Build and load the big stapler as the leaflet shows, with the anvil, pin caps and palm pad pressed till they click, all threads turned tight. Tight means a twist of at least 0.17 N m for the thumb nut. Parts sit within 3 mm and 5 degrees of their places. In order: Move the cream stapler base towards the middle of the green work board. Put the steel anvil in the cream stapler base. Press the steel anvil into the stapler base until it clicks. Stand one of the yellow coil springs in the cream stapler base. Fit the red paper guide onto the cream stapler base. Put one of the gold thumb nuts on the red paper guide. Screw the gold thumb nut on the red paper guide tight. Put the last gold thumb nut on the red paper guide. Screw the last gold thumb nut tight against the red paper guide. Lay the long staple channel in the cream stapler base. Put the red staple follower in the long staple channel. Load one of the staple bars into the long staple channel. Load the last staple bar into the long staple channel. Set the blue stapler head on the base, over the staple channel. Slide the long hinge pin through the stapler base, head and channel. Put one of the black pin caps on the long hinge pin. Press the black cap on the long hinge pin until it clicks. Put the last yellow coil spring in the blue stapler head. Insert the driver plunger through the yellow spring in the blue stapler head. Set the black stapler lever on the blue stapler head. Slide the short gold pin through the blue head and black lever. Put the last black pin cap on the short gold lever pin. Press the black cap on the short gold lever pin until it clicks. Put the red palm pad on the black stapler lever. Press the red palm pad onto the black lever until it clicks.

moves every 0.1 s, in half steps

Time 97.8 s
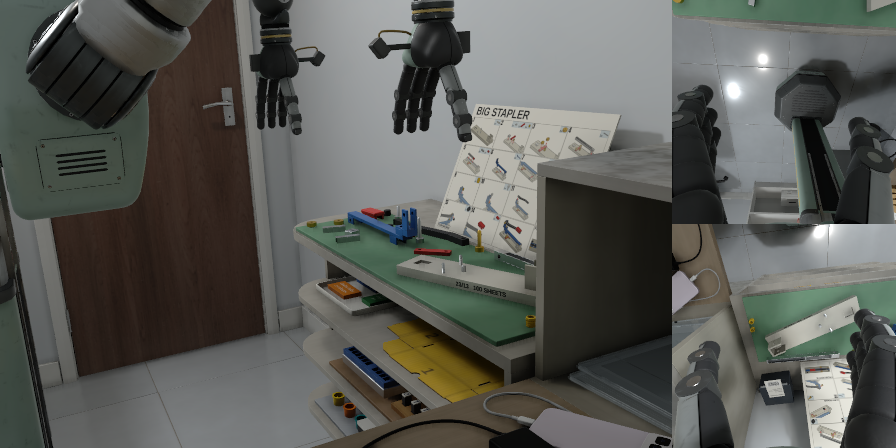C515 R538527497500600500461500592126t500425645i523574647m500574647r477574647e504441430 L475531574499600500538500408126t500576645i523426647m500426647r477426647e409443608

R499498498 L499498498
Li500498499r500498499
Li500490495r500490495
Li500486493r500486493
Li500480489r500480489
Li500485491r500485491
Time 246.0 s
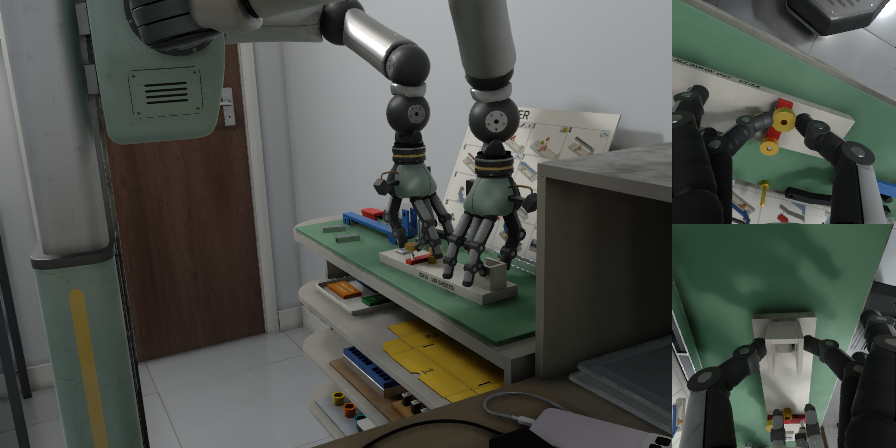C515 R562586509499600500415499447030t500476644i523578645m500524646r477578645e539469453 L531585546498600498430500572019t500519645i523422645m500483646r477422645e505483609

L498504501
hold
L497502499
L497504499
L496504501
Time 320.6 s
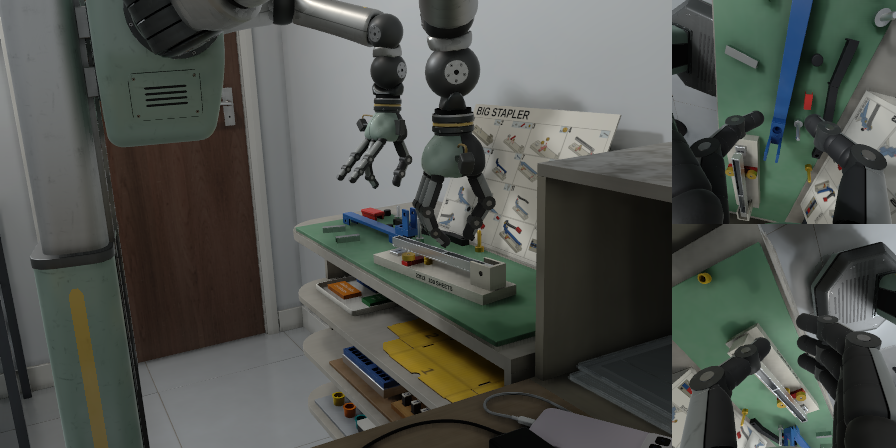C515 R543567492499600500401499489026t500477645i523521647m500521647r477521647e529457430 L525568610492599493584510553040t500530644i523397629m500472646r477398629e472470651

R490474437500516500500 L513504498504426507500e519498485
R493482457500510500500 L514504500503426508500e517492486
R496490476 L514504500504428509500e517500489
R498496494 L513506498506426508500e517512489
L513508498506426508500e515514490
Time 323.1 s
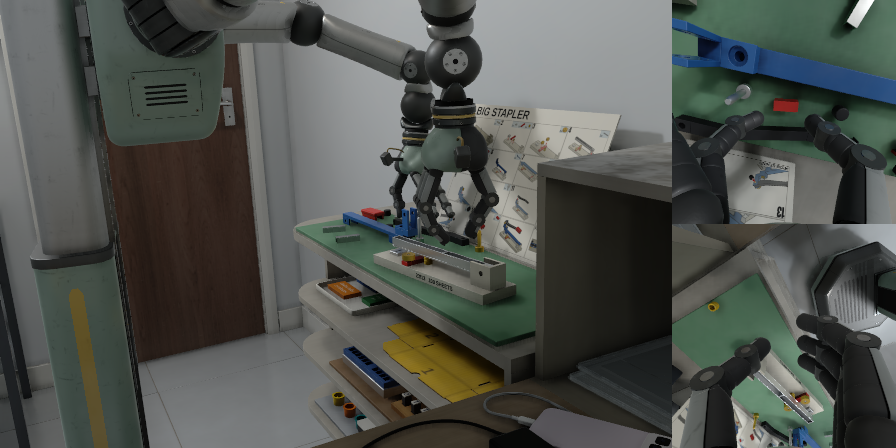C515 R542563482499600500400499498026t500477645i523521647m500521647r477521647e523456420 L537587609487598488443502582040t500530644i523397629m500472646r477398629e485482642

L494506499
L493514497502500499500
L492520498
L492524498
L494526499
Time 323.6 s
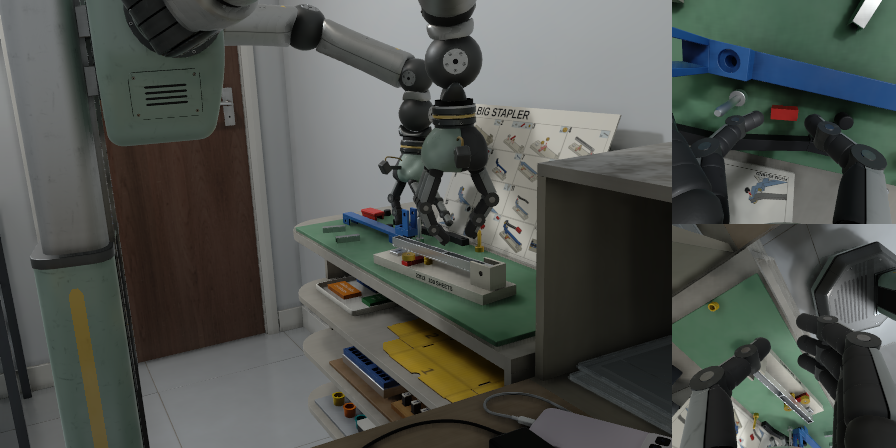C515 R542563482499600500400499498026t500477645i523521647m500521647r477521647e523456420 L536591609487599489443502582040t500530644i523397629m500472646r477398629e485484641

L497524499
L497520499
L498514501
L498506501
hold
L497500499t500500501
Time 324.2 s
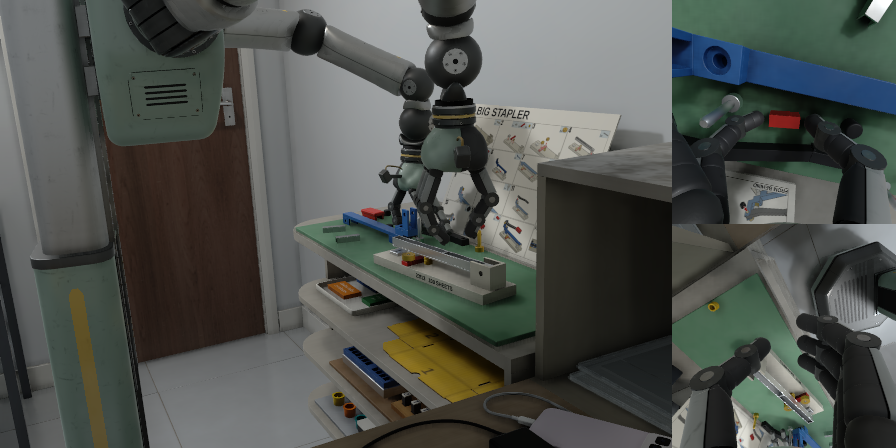C515 R542563482499600500400499498026t500477645i523521647m500521647r477521647e523456420 L536596609487599489443502582040t500530644i523397629m500472646r477398629e486487641

hold
Lt500499501m500502500
Lt500496500m500505500
L497498499t500492500m500508500
Lt500489500m500510500
Lt500495500m500505500
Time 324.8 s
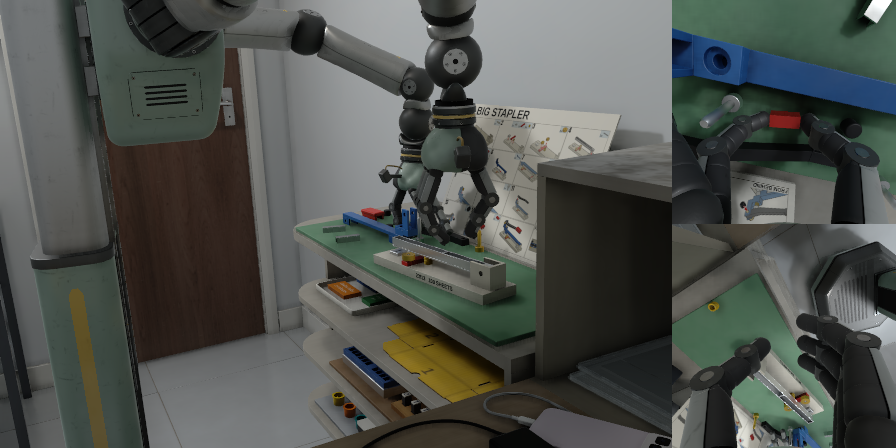C515 R542563482499600500400499498026t500477645i523521647m500521647r477521647e523456420 L536596609487599489443502582027t500524645i523397629m500479647r477398629e486487641

Lt500499500m500501500
Lt500496498i500502501m500506497r500501501
Lt500492497i500506505m500512495r500504503
Lt500490497i500506505m500515495r500507506
Lt500492498i500506505m500510497r500506505
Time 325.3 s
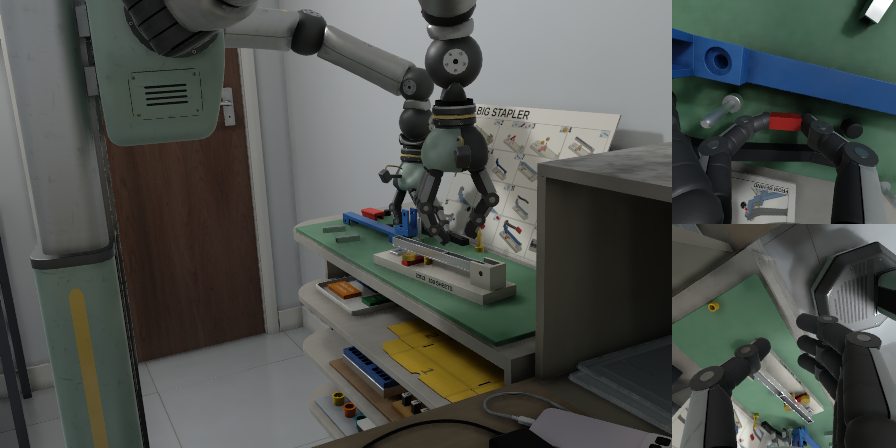C515 R542563482499600500400499498026t500477645i523521647m500521647r477521647e523456420 L536596609487599489443502582023t500523645i523402633m500482645r477401633e486487641

Lt500495499i500506505m500505499r500506505
Lt500497499i500507505m500503499r500505504
Li500507504m500504499r500503502
hold
Li500504502
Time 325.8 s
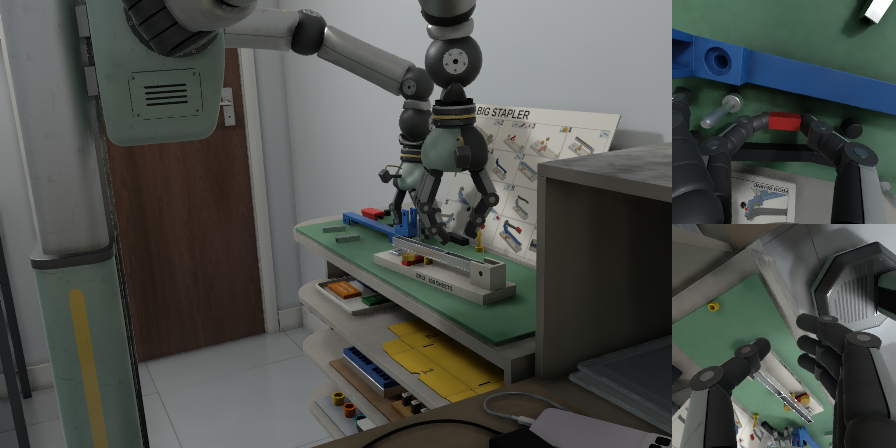C515 R542563482499600500400499498026t500477645i523521647m500521647r477521647e523456420 L536596609487599489443502582023t500522645i523412639m500481646r477409639e486487641

hold
hold
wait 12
L497476499
L497452499
L498424501500500500500e497456509
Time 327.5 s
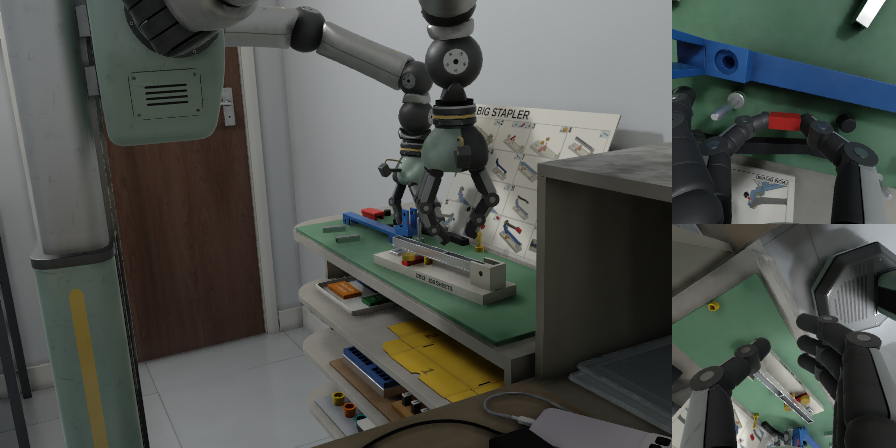C515 R542563482499600500400499498026t500477645i523521647m500521647r477521647e523456420 L536591609487599489443502582023t500522645i523414640m500481646r477411640e485485642

L497404499e494442509
L496384498t500496499m500506499r500495497e492424503
L494376494500502500500i500501501e491406497
L488376489500516500500t500495499i500502502m500507498r500497498e489404491
L481388482501532497500t500494498i500504503m500509497r500501500e487412487
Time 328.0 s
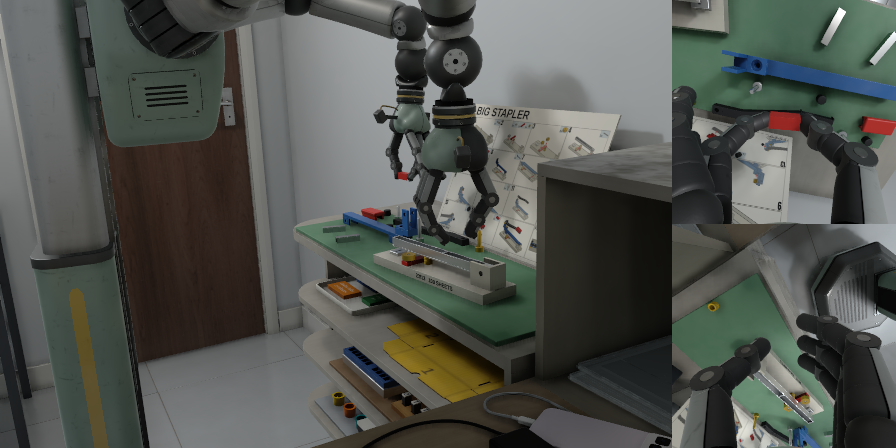C515 R542563482499600500400499498026t500477645i523521647m500521647r477521647e523457420 L535561608487599490447502585023t500522645i523414641m500482646r477408638e481463643

L473408474501548497500t500493498i500505503m500510497r500502502e488420482
L468426471502560496500t500492498i500503501m500511496r500503502e491432479
L462450465502568496500t500492497m500513495r500506503e495452482
L459466460501572497500i500502501r500505503e498464482
L454484456502570499500i500504502r500504502e504474481
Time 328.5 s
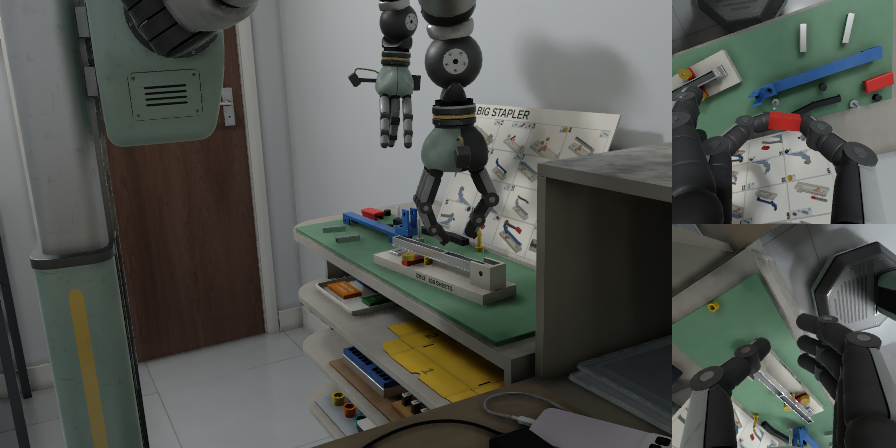C515 R542563482499600500400499498026t500477645i523521647m500521647r477521647e523457420 L527544600488599498501502600021t500521644i523419643m500482646r477414641e477446640

L453496454502570499500r500505502e509480477
L453510454503570501500t500494498m500510497e515486476
L458524458502570503500t500497499i500501500m500505498r500504502e524494472
L463542462501570504500t500498500i500497498m500504499r500501500e532506469
L467562469502564503500t500497499i500495497r500498499e541524471
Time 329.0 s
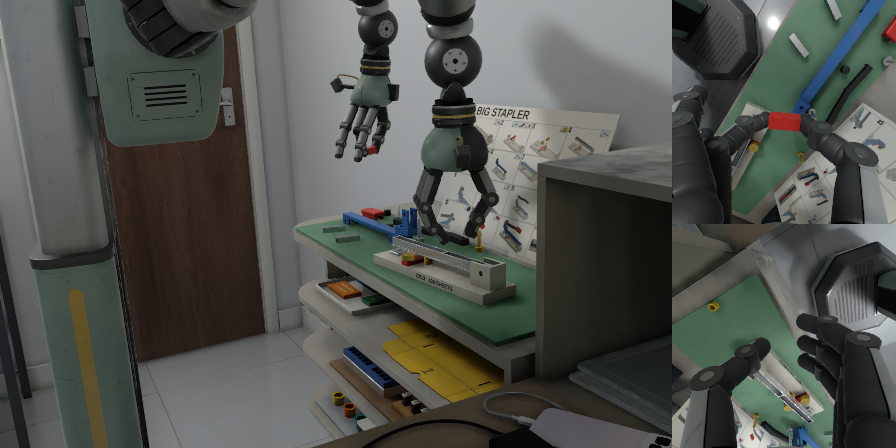C515 R542563482499600500400499498026t500477645i523521647m500521647r477521647e523457420 L515548588488599508562501578023t500522644i523422645m500482646r477419644e481443633

L472584473502552503500i500495498e548550475
L477602479501538504500t500497499i500496498r500497498e551566476
L485618488499520503500i500497499r500497499e548578478
L492622496500506500500t500497499i500498499m500506498e542582480
L496612498t500496499i500499500m500507498r500499500
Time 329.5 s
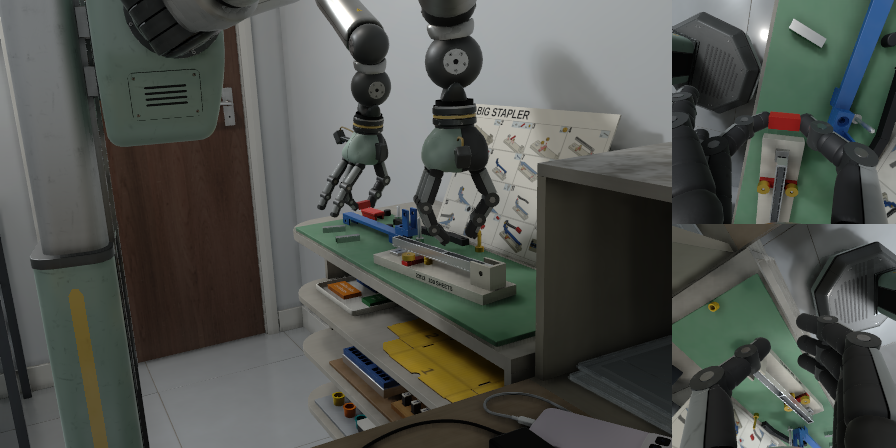C515 R542563482499600500400499498026t500477645i523521647m500521647r477521647e523457420 L511573584488598513582503557023t500522644i523416642m500481646r477415642e494460627

L497596499t500495498i500503501m500509497r500503502e519580497
L497568502t500494498i500504502m500510496e508574504
L497546502t500493498i500504502m500511496r500503502e499560513
L498522501i500504502m500509497e499534506
L497506499t500497499i500503501m500504499e499514503
